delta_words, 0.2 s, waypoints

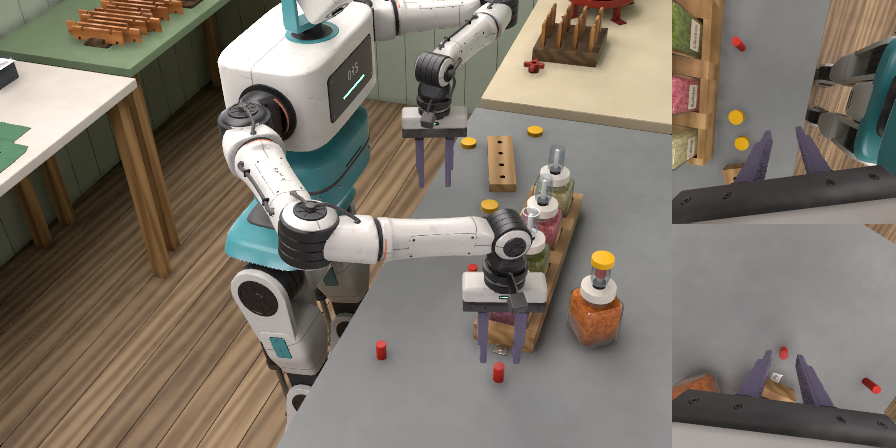R 199 1032 964, 0 100 0, -99 0 10, 44. L 134 987 1430, 0 100 0, -100 0 9, 44. Base. Camera 1096, -5 61 79, 100 8 0

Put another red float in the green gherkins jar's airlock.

R right 1 down 13 away 1 tipaway 0 L right 0 tipaway 0 B500500500
